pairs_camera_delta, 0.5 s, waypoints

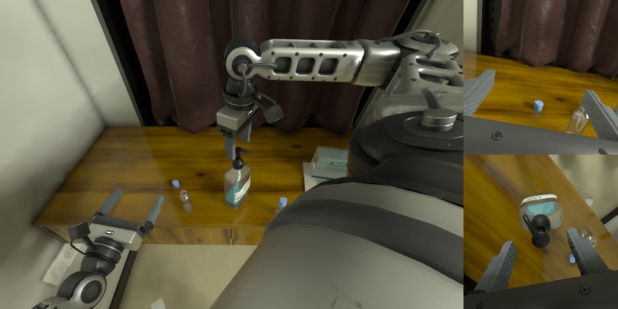R 17 -22 492, 0 70 71, -51 61 -61, 64. L -246 112 515, 17 -70 70, 98 12 -12, 110. Base. Head -48 45. Camera 1338, 0 -71 -71

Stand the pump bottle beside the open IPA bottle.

R: position x=+1 y=+43 z=+43 rotation rx=+0.1 ry=+0.0 rz=+0.0 | L: position x=+0 y=+0 z=+0 | base forward=+0 left=+0 turn_left=+0.0
